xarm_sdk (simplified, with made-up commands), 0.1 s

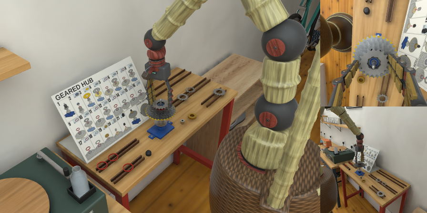R 480 -130 162, -8 0 -100, 99 -11 -8, 74. Base. Camera 55 821 919, 33 -73 -60, -91 -41 -1
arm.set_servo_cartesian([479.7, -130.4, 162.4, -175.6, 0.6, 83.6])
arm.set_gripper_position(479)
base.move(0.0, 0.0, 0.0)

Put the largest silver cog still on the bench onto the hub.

arm.set_servo_cartesian([478.3, -131.6, 161.8, -175.6, 0.6, 83.6])
arm.set_gripper_position(407)
base.move(0.1, 0.0, 0.0)
